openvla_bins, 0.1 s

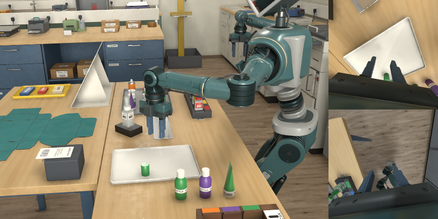R 420 -309 2049, 2 93 36, 99 -7 13, 52. L -28 83 1310, 3 93 37, 79 20 -57, 41. Base. Camera 650, -2 -93 -36

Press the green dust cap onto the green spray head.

128 128 128 128 128 128 121 122 139 110 128 128 128 95 128 128 128
